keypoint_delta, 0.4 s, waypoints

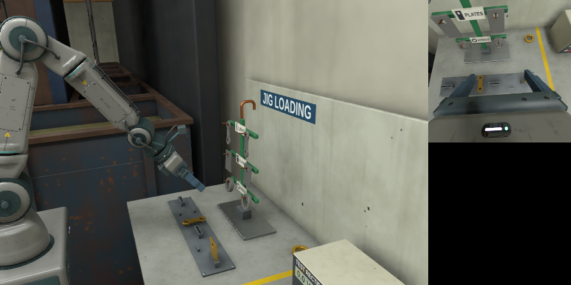R -80 416 957, 61 76 22, 34 0 -94, 110. Base. Camera 639, -1 30 95, 100 5 0

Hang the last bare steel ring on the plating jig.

done
